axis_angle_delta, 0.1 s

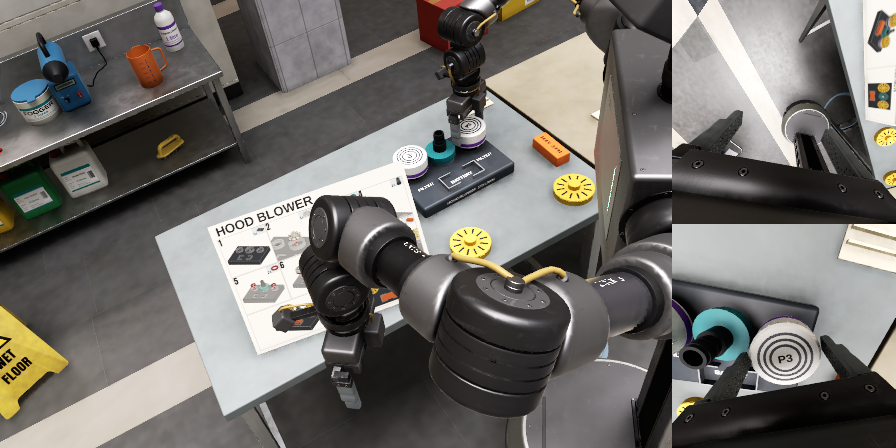R 400 -455 88, 0 0 -100, -45 -90 0, 98. L 481 365 318, 0 0 -100, 0 -100 0, 110. Base. Camera 266 791 1100, 29 -64 -71, -96 -22 -19

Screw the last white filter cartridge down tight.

right position: 0.0 -0.1 0.1; rotation: 0.00 0.00 1.00 11.0
left position: 0.0 0.0 0.0
base: 0.0 0.0 0.0
